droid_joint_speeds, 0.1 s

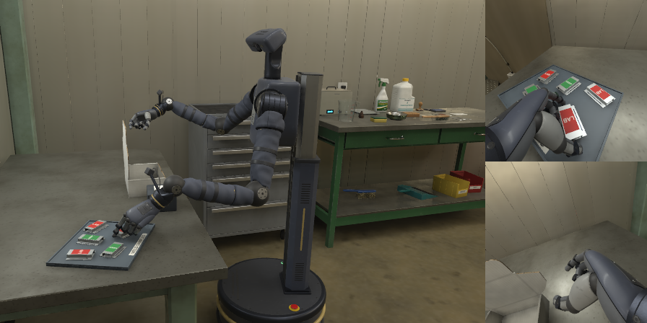R joints 39 35 -12 80 74 -61 31, 676 -253 225, 13 81 -57, 99 -15 0, 36, tips 15 12 125, 15 82 125, 6 44 75, -10 40 66, -21 39 60. L joints 7 23 21 90 23 -57 43, 567 479 23, 43 -34 -84, -62 -78 0, 58, tips 15 3 124, 15 -97 126, 6 -43 74, -10 -40 66, -21 -39 60. Torso joints 660. Base. Camera 248 1751 632, -5 -96 -27, -100 4 3

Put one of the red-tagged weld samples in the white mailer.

[0.00, 0.00, 0.00, 0.01, 0.00, 0.00, 0.00, 0.62, 0.000, 0.000, 0.000, 0.000, 0.000, 0.000, 0.000, 0.000, 0.000, 0.000, 0.000, 0.000, 0.000, 0.000, 0.000, 0.00, 0.00, 0.00, 0.01, 0.00, 0.00, 0.00, 0.43, 0.000, -0.054, -0.005, -0.001, 0.041, -0.003, 0.000, 0.000, 0.000, 0.000, 0.000, 0.000, 0.000, 0.000, 0.000, 0.000, 0.000, 0.000, 0.00]
